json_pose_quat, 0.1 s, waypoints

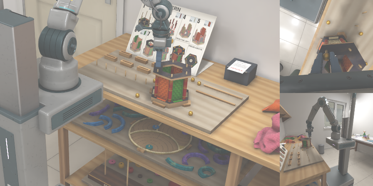R 412 -215 198, 0 -1 -100, 87 50 -1, 17. Base. Camera -1044 -1118 1027, 72 49 -50, 58 -81 5
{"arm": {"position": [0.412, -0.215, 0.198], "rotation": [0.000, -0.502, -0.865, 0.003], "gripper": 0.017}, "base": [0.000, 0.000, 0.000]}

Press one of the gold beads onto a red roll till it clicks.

{"arm": {"position": [0.411, -0.215, 0.195], "rotation": [0.000, -0.499, -0.866, -0.001], "gripper": 0.001}}
